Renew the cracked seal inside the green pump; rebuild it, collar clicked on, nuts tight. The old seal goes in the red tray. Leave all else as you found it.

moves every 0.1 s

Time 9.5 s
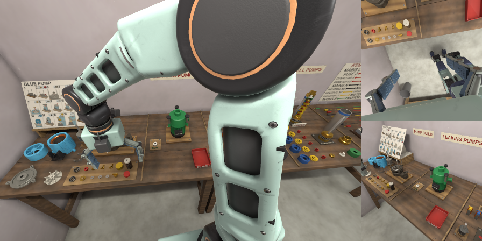C542 R447618324500600500598500518138e516509285

hold
B505501500
B517503500
B533505500
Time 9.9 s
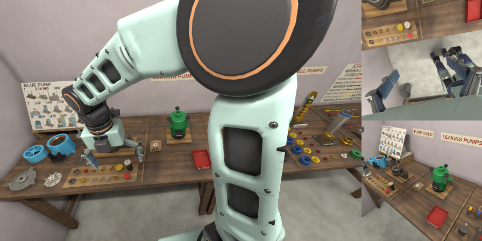C542 R447618324499600501598501518138e515509286

B545507501
B550508501
B548508500
B540507500
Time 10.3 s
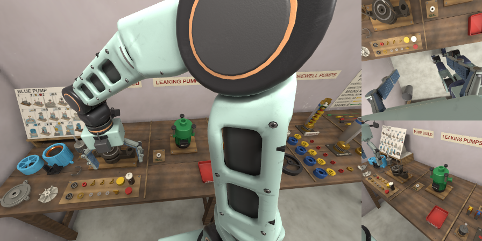C542 R447618324500600500598500518138e517509282

B525504500
hold
hold
hold
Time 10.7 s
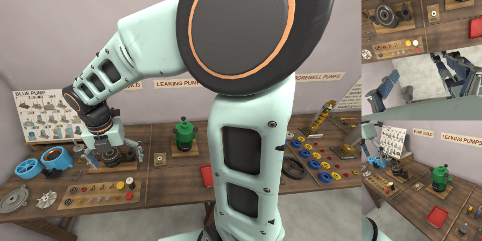C542 R447618324500600500598500518138e515509285

hold
hold
hold
R502500501
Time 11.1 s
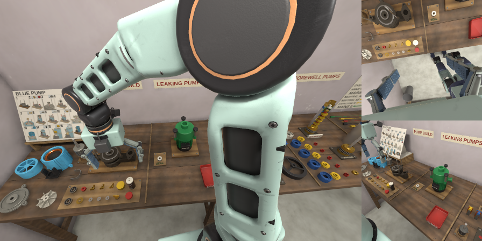C542 R447618324499600500598500518138e516509285

R510501508
R520502516
R531503524500501500500
R539504530
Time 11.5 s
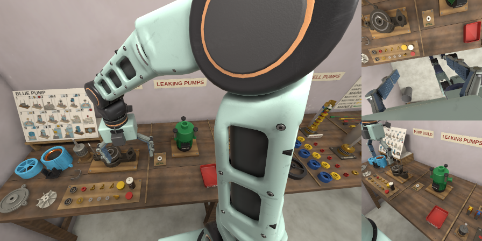C542 R455619330500600500598500518138e518508284

R542503532
R543504532500501499500
R543504533
R542504533500501500500
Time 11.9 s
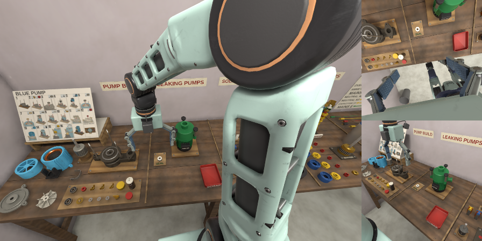C542 R474621344500600500599500517138e522508285

R543504533
R542504532500501499500
R541504532
R542504533501501499500
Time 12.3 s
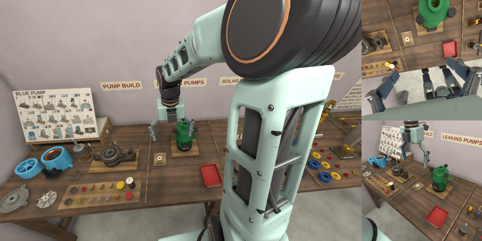C542 R495623361500600499599500516138e526509290

R543504533
R542503532
R534503527500501500500
R525502520
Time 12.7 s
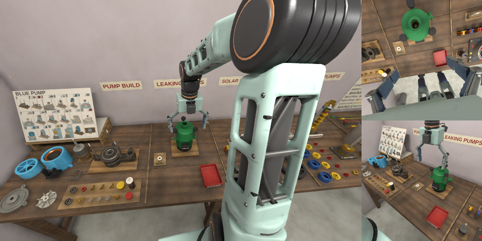C542 R512624373499600499599501515138e531512298

R513501510
hold
R500500500
hold
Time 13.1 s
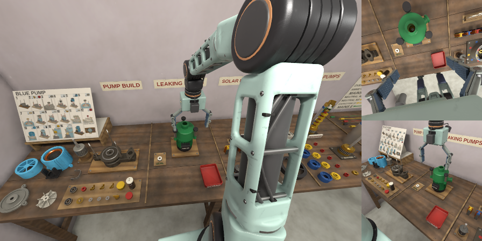C542 R514624375500600500599500514138e532513300

R500501501500504500460
R501502504500522500460
R502504507500541499460
R504507511500550499460e497504509
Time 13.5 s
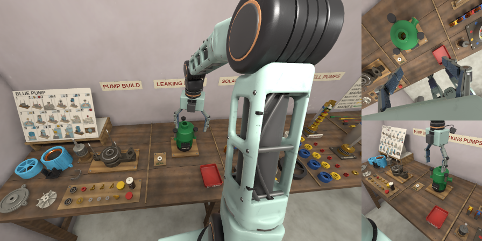C542 R515625377500600500598500482119e531514301

R505508513501551500460
R507510515501552500460
R506510516500551500460
R507512517500552500466
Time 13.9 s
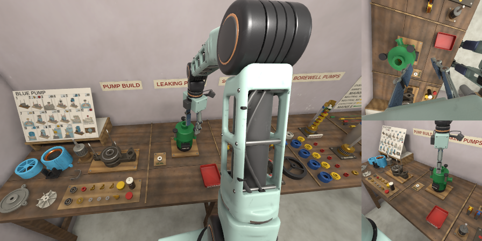C542 R518630384500600500548500412054e529517307

R508512518500552500500
R508512518501552499500
R507512517501551499500
R506511515501552500500
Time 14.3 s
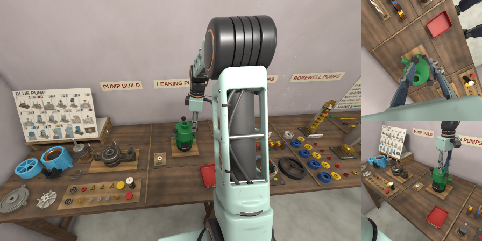C542 R521635391500600500482500402042e524521314

R506510513500553500500
R504509511500552499500e491509510
R503509508500551499500
R503508505501552499500
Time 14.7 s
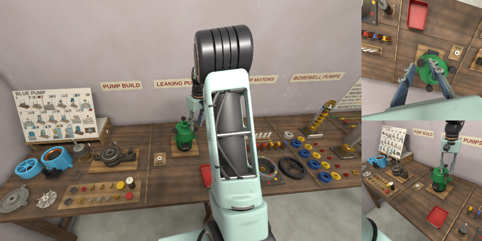C542 R523639396500600499412500453042e520526319

R501507503501550500500
R500510501501538500500e483506503
R500512500500524500500e480508504
R500508500500512500500
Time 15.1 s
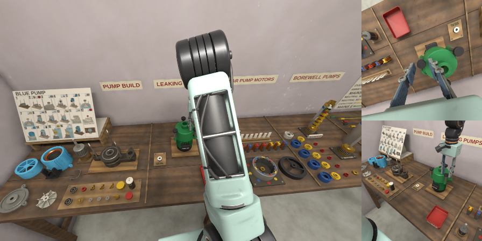C542 R523644396499600500400499502042e512529321

hold
hold
hold
R500500499
R500500498500500499479e495501499
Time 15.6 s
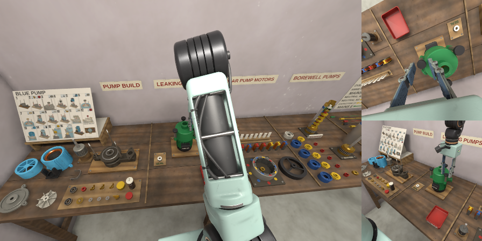C542 R523644396500600500400500503042e512529321

Re494501499
R500500500500500500500
hold
hold
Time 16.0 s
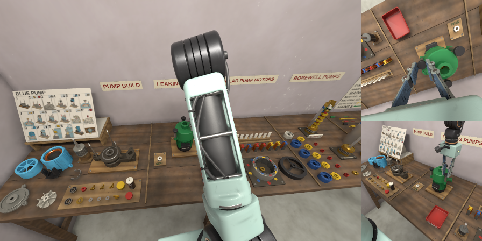C542 R523644396500600500400500503027e510529321

hold
R500500500500496500492
R500500500500476500500
R500500500500454500500
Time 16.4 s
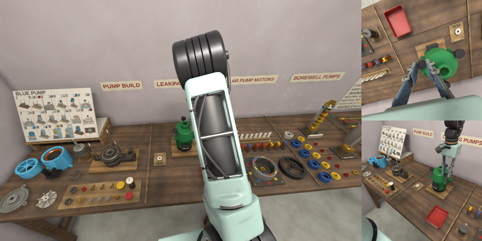C542 R523644396500600500401500487026e512529321

R500500500500445500500
R500500500500444500500
R500500500499443501500
R499500500499443501500
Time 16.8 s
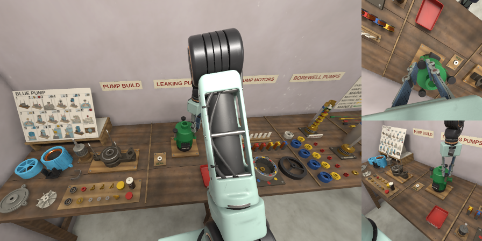C542 R523644396500600500444500417026e518528321

R499500500499443501500
R499500500499443501500
R499500499499443501500
R499500499499443501500
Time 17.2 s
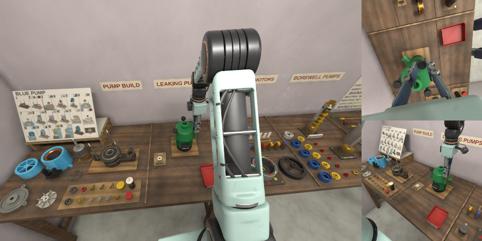C542 R523644396501600501527501404026e524527321

R499500499499443501500
R499500499499444500500
R499500499499444500500e518502503
R499500498499444500500
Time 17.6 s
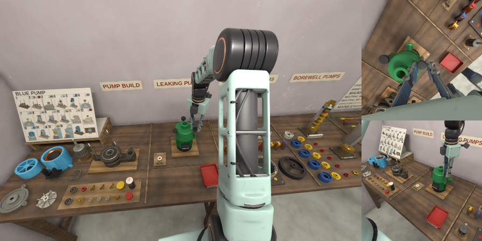C542 R523644396500600501586500448026e532527321

R499500498498443500500
R499500498498443500500
R499500498499443500500
R499500498499442501500
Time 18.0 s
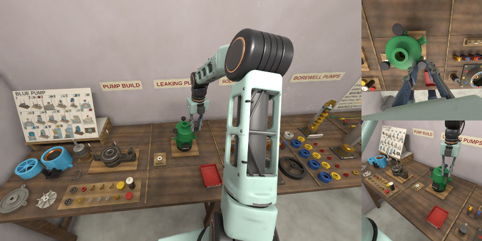C542 R523644396500600500591500542026e538528322

R500500498499443500500
R500500498499444500500
R500500498499443501500
R500500499499443501500e521508503
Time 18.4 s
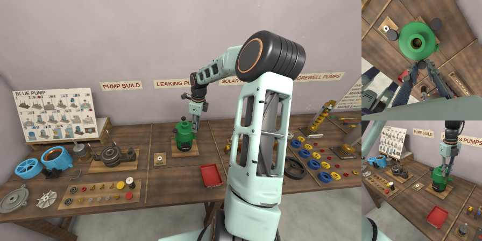C542 R523644396500600501527499596026e545530323

R500500499499443501500
R500500499499442500500
R500500499499443500500
R500500500499443500500
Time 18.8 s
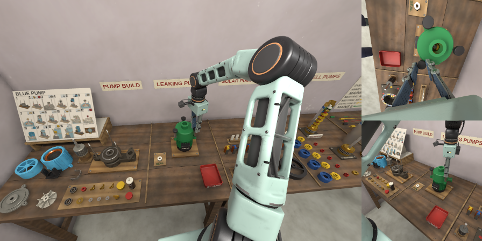C542 R523644396500600501445499583026e553533323

R500500500499442500500
R499500500499443500500e519514504
R499500500499444500500
R499500501499448500500
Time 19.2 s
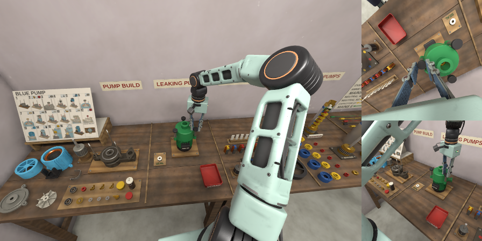C542 R523643396500600500401500512026e561538325

R499500501500467501500
R498500501500488501511
hold
hold
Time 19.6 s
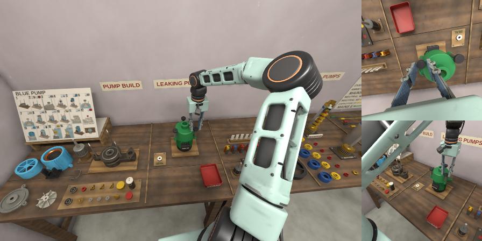C542 R523643396500600500402500481032e563540326

hold
R501500499500505500500
R501501499500524500500
R500500500500545500500
